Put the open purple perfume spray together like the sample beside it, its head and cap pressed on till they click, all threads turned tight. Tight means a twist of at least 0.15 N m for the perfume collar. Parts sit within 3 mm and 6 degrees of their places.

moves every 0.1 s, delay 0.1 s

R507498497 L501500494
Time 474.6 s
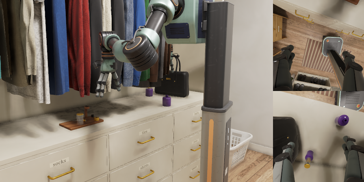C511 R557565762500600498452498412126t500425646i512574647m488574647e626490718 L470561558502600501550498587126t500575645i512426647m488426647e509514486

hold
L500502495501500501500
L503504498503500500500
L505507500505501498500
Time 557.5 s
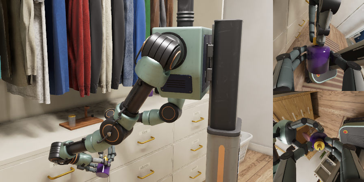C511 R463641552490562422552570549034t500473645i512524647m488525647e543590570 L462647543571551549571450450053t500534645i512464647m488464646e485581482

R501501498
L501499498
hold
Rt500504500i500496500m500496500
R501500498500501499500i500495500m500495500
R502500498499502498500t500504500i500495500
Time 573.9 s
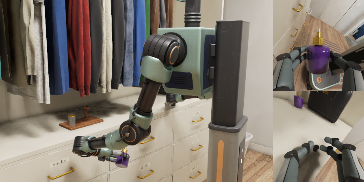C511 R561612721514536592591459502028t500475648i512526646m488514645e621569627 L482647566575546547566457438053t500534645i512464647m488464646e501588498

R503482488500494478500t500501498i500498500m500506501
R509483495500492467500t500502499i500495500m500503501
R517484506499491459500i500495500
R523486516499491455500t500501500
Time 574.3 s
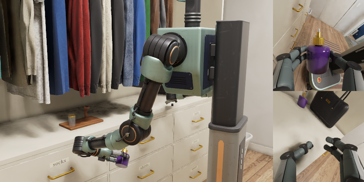C511 R563605718517530594570429510032t500474646i512525646m488522646e624566628 L482647566575546547566457438053t500534645i512464647m488464646e501588498

R530489523498491452500t500501500m500501500
R533492527498491451500
R534497531496490450500
R533503533492489452500
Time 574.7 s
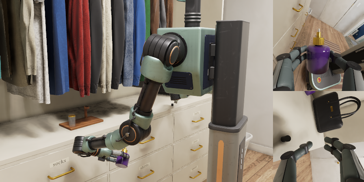C511 R575601729521519596507402517030t500475645i512523646m488523646e627558634 L482647566575546547566457438053t500534645i512464647m488464646e501588498

R529510533485489457500
R526515534479489461500
R518515530474490470500
R511512525472491479500 Lt500462485m500534488
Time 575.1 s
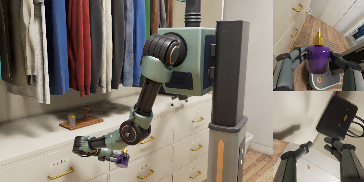C511 R586606743519528594447422534030t500475645i512523646m488523646e627550640 L483647566575546547566457438053t500534645i512464647m488464646e501588498

R502506517471492487500
R496502510470494492500
R487498498470494497500
R479497488468494500500
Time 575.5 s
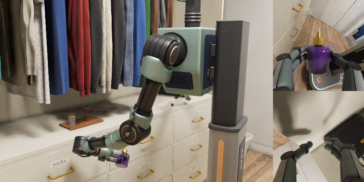C511 R586610751518560578431452554030t500475645i512523646m488523646e623542647 L482647566575546547566457438053t500534645i512464647m488465646e501588498

R473494477467492503500
R468493469467489505500
R469489462468486505500
R471488458469484505500
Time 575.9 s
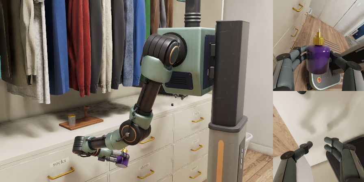C511 R573609741508589544424476561030t500476645i512523646m488523646e617541651 L482647566575546547566457438053t500534645i512464647m488465646e501588498

R477489460473484505500
R484495466479485505500
R491502475485487505500
R497509485491490505500
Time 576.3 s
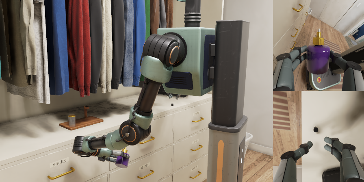C511 R563606726495599510413491548030t500476645i512523646m488523646e612543653 L482647566575546547566457438053t500534645i512464647m488465646e501588498

R501508492496494504500
hold
hold
hold
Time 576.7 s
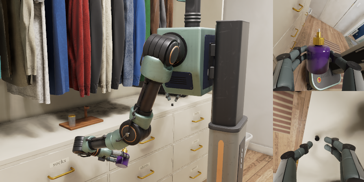C511 R562609724491599504410490542030t500476645i512523646m488523646e611544653 L482647566575546547566457438053t500534645i512464647m488465646e501588498

R503499497
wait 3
R504505494t500505500i500495500m500496500
R505512492
R504514492t500505500m500496500
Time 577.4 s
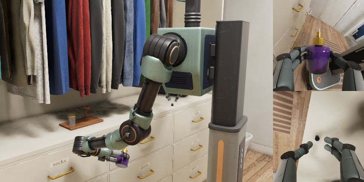C511 R562610724491599504410490542026t500478645i512521646m488521646e612544652 L482647566575546547566457438053t500534645i512464647m488465646e501588498

R503512495t500505500i500495500m500496500
R503511496t500505500i500495500m500496500
R502510497t500505500m500496500
R502505497t500505500i500495500m500496500
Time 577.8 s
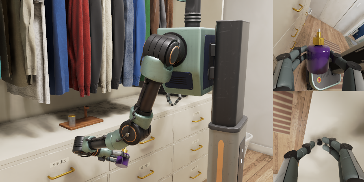C511 R563616723491599504410490542015t500484645i512516646m488517646e611547651 L482647566575546547566457438053t500534645i512464647m488465646e501588498

Rt500505500i500495500m500496500
Rm500496500
Rt500500501m500495500
Rt500509496i500493497m500493497
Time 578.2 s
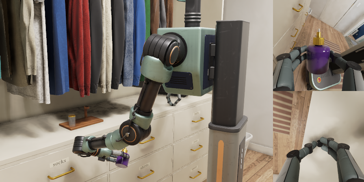C511 R563617723491599504410490542008t500488646i512512647m488514647e610548651 L482647566575546547566457438053t500534645i512464647m488465646e501588498

Rt500518491i500487494m500487494
Rt500520490i500487494m500487494
Rt500517492
R503497497t500514493i500492497
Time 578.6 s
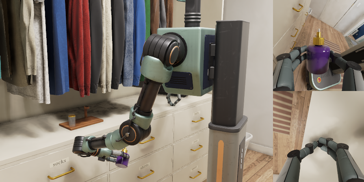C511 R562617723491599504410490542002t500491644i512507645m488513646e610548651 L482647566575546547566457438053t500534645i512464647m488465646e501588498

R503491497i500493498
R503484497500500500500t500513494i500494498m500487495
R503479497499500501500t500512494
R503477496496499504500t500511495m500489496
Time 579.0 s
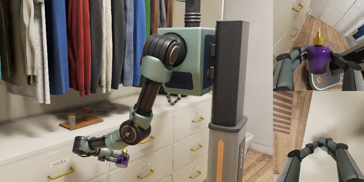C511 R563613723491600504410490542002t500491644i512508646m488513646e612544652 L482647566575546547566457438053t500534645i512464647m488465646e501588498

R503478493492496508500i500495498
R502480487488493513500t500510495 L500499499
R500488477484491518500 L501499500
R497496467482490521500t500509496i500496499 L501499500500501500500
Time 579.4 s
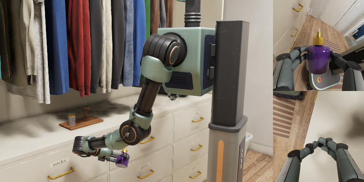C511 R562605720478597489409484537003t500491645i512508646m488513646e612540654 L482647566575546547566457438053t500534645i512464647m488465646e501588498

R493505457481490523500 L501498501
R489511451482490524500 L501498501500502500500
R486514446482492523500i500496498m500489496 L501498502501502499500
R483514446483494520500t500508496m500491496 L501497502501502499500
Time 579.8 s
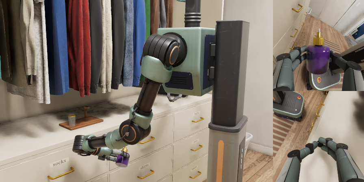C511 R557607703453578459412464531003t500491645i512508646m488513646e613545651 L483646567576546546564457437053t500534645i512464647m488465646e500588499

R480513446484495517500 L501496502
R478512446485496514500i500497499 L501497502500502500500
R476510447487496511500t500509496m500489496 L501498502500502500500
R474510447489496508500t500511495i500495498m500488495 L501497502500502500500
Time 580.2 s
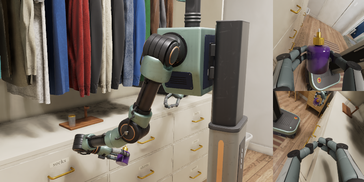C511 R548613682441554440420452536003t500490645i512508646m488513646e614554645 L483645569577545544562457435053t500534645i512464647m488465646e499587501

R472509448491496506500 L502497502500502499500
R470509448493496505500 L501497502500502499500
R469507449496495503500 L501497502500502500500
R468506448498495501500 L501497502500502500500
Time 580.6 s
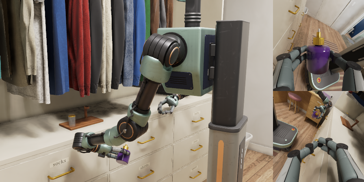C511 R536616660441541430421450537003t500490645i512508646m488513646e615563638 L483644570579545542560456433053t500534645i512464647m488465646e498586503

R466505446500496500500 L501497502501502500500
R466504445501497499500 L501497502501502499500
R467502446503498499500 L502497502500502499500
R467500446504498499500 L502497502500502500500
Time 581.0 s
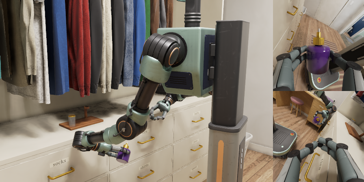C511 R522618638446542427419451532003t500490645i512508645m488513646e613572629 L483643572581544540558456431053t500534645i512464647m488465646e497585505

R467499445505498499500 L502497502500502500500
R467498445506498499500 L501496502
R467497445507498498500 L501497502500502499500
R467497446507497497500 L501498501
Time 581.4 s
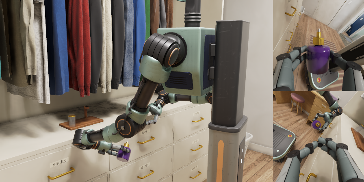C511 R508618616448548429418450526003t500490645i512508645m488513646e607583615 L484642573582544537556456430053t500534645i512464647m488465646e496584507

R468502449508497495500 L501498500
R471508454509497493500 L501498499500501500500
R478513462508498491500
R485517471507499491500 L501499499
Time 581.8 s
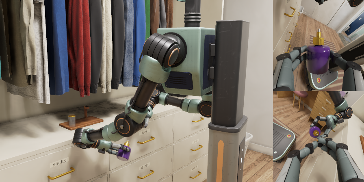C511 R496619596455559433413454517003t500490645i512508645m488513646e590592593 L484641573583543536554455429053t500534645i512464647m488465646e495583508

R490518479504499494500
R495515485
R498510491 L501500499
hold
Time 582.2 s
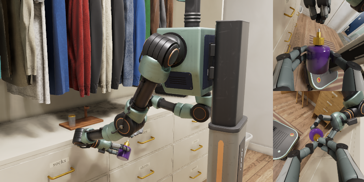C511 R492626588460565436410459515003t500490645i512508645m488513646e584593583 L484641574583543536554455429053t500534645i512464647m488465646e495583508

R500501499501500500500
R501500499m500487495
hold
hold
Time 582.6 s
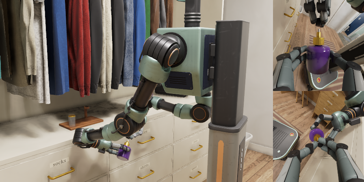C511 R492626588460566436410459514003t500490645i512508645m488513646e584593583 L484641574583543536554455429053t500534645i512464647m488465646e495583508

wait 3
R499501499
Ri500496499
R500501498
hold
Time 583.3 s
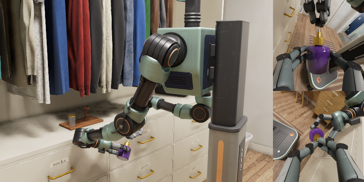C511 R492627588460566436410459514002t500490645i512507646m488513646e584593583 L484641574583543536554455429053t500534645i512464647m488465646e495583508

hold
R501503496499500500500t500510496i500497499m500489496
R501505495
hold
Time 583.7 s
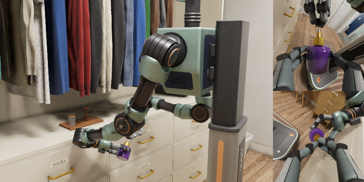C511 R492627588460565435410459515003t500490645i512508646m488513646e584593582 L484641574583543536554455429053t500534645i512464647m488465646e495583508

Rt500509497i500498499
Rt500508497m500490496
Rt500507497i500499499
Rt500506497m500491497
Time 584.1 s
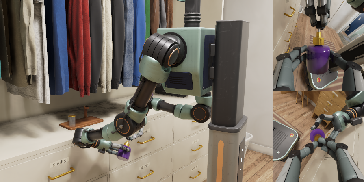C511 R492628587460565435410459515003t500490645i512508646m488513646e584593582 L484641574583543536554455429053t500534645i512464647m488465646e495583508

Ri500501500 Li500532492m500535487
R500501498500499500500t500505498m500492497
Rt500506497i500499500m500491496
Rt500507497m500489496
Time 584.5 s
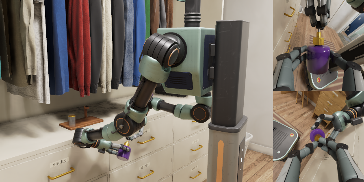C511 R492628587461565435410459514003t500490645i512508646m488513646e584593583 L484641574583543536554455429053t500534645i512464647m488465646e495583508

R500501497i500498499m500489495
R499504495t500508496m500489495
R498506492
R498508490t500509496i500498500m500489496
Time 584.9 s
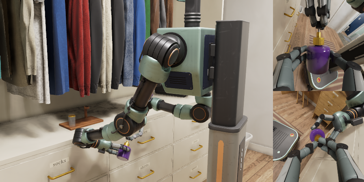C511 R492628587461565435410459514003t500490645i512508645m488513646e583593581 L484641573583544535554455429053t500534645i512464647m488465646e495583508

R498509490t500512495i500496499m500486495 L502498500501500500500
R497511489t500515493i500493498m500484493
R497511488
R498509490i500490496m500487496 Li500534489m500533490
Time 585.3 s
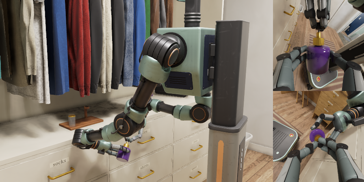C511 R491630585460565435410459514001t500491644i512507645m488512645e583593579 L484642572582544535554455430053t500534645i512464647m488465646e495583507

R499508492500500499500t500515493
hold
Rt500516492i500491496m500486495
hold
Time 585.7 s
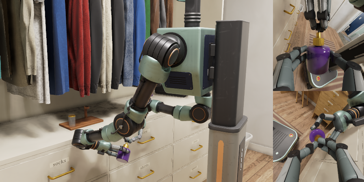C511 R490631584460565435410459514001t500492644i512506644m488513646e582593579 L483642572582545535555454430053t500534645i512464647m488465646e495583507

hold
R498509490
R497512488i500491497m500485495
Ri500495498
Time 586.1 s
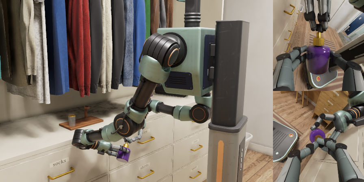C511 R490631584460565435410459514000t500494643i512501642m488515646e582593578 L483642572582544535555454430053t500534645i512464647m488465646e495583507

R499508491
hold
hold
Ri500498500
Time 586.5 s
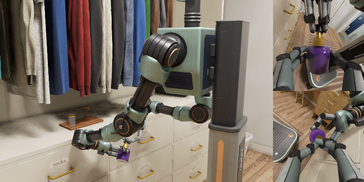C511 R490632583460565436410459514000t500495642i512499641m488515646e582593577 L483642572582544535555454430053t500534645i512464647m488465646e495583507

hold
Rt500512494
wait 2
R500504495
R501501498
R502499500
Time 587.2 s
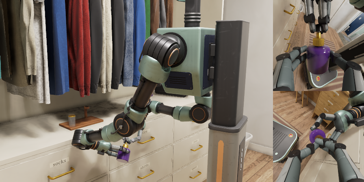C511 R490631583460565436410459514000t500495642i512499641m488515646e582593578 L483642572583544535555454430053t500534645i512464647m488465646e495583508

R502498501
R501499500
Rt500511495i500498500m500483494
Ri500499500m500484494
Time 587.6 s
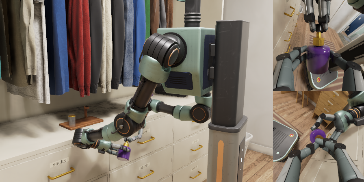C511 R491630585461565435410459514000t500495642i512500642m488516647e583593579 L484641573583544536554455429053t500535645i512464647m488465646e495583508

Rt500510495
Rt500509496i500500501m500485495
Rt500508496i500501500m500486495
Rt500506498m500490497
Rt500502499m500496499
R500501498t500499500m500501500
Rt500498500i500502501m500502500
R500500498t500497500i500504501m500503500
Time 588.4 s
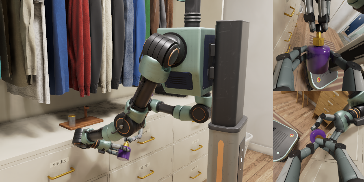C511 R491630585461565435410460514000t500493643i512500642m488517647e583593580 L484641573583543536554455429053t500535645i512464647m488465646e495583508

Rt500496500i500505501m500504500
R500500499t500488501i500519503m500509499
R500498501t500488502i500525505m500509499
R501496503t500490502i500528505
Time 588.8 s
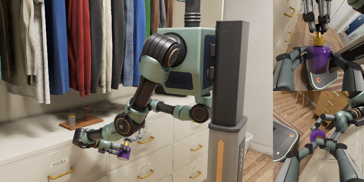C511 R491630585461565435410460514012t500486643i512506642m488524647e583593580 L484641574583543536554455429053t500534645i512464647m488464646e495583508

R501495504t500494502i500525505
R502495504i500509502m500498500
R502496502i500497500m500494500
Rt500499500i500492500
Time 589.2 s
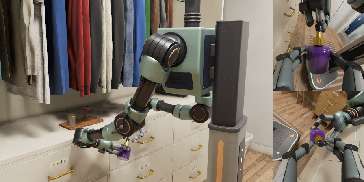C511 R491628587461565435410460514033t500478646i512530647m488527646e583593582 L484641574583543536554455429053t500534645i512464647m488464646e495583508

hold
hold
hold
R500501498501499499500t500504500i500496500m500496500
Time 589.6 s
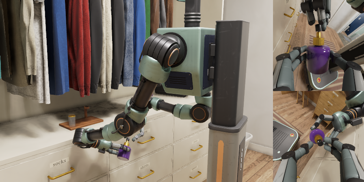C511 R492627587461565435410460514028t500477646i512523647m488522646e583593582 L484641574583543536554455429053t500534645i512464647m488464646e495583508

R499501497501499498500t500505500i500495500
R498501497502498497500t500505500i500494500m500495500
R498501497502498497500t500505500i500494500m500495500
R498501497502498497500t500505500i500494500m500495500
